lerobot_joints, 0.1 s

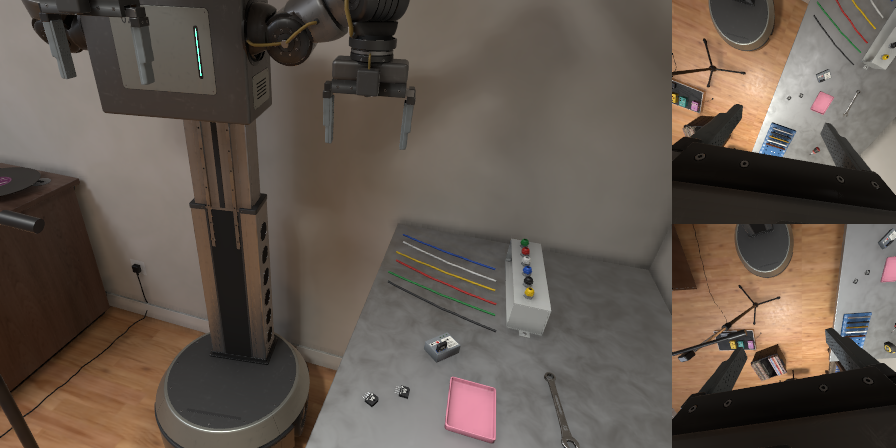R joints 143 -15 -115 80 -57 57 -170, 449 88 595, 0 0 -100, 0 100 0, 110. L joints -9 124 18 131 -71 29 145, 342 450 495, 0 0 -100, 0 100 0, 110. Torso joints 925. Camera 1018 501 727, -85 -12 -51, -16 99 3
{"right_j1.pos": 142.9, "right_j2.pos": -14.8, "right_j3.pos": -115.4, "right_j4.pos": 79.6, "right_j5.pos": -57.2, "right_j6.pos": 57.0, "right_j7.pos": -170.3, "right_grip.pos": 100, "left_j1.pos": -8.7, "left_j2.pos": 123.9, "left_j3.pos": 17.9, "left_j4.pos": 131.4, "left_j5.pos": -71.0, "left_j6.pos": 29.0, "left_j7.pos": 144.5, "left_grip.pos": 100, "t1.pos": 925.0}

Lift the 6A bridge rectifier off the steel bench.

{"right_j1.pos": 142.9, "right_j2.pos": -14.9, "right_j3.pos": -115.4, "right_j4.pos": 79.5, "right_j5.pos": -57.2, "right_j6.pos": 57.0, "right_j7.pos": -170.2, "right_grip.pos": 100, "left_j1.pos": -7.7, "left_j2.pos": 122.5, "left_j3.pos": 16.8, "left_j4.pos": 130.7, "left_j5.pos": -71.5, "left_j6.pos": 28.3, "left_j7.pos": 142.5, "left_grip.pos": 100, "t1.pos": 925.0}
